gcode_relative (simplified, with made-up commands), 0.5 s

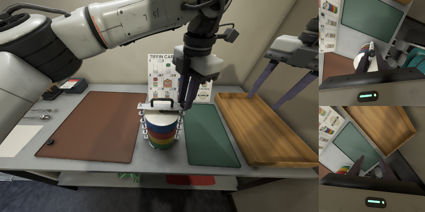R 411 -340 273, 0 0 -100, -80 -60 0, 60. L 421 -88 248, 0 0 -100, -90 -44 0, 27. Base. Head 0 45. Camera 151 0 502, 71 0 -71, 0 -100 0

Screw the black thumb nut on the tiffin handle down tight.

T2 G91 G1 X0.0 Y0.0 Z0.0 A0.0 B-0.1 C-1.4 S42.0
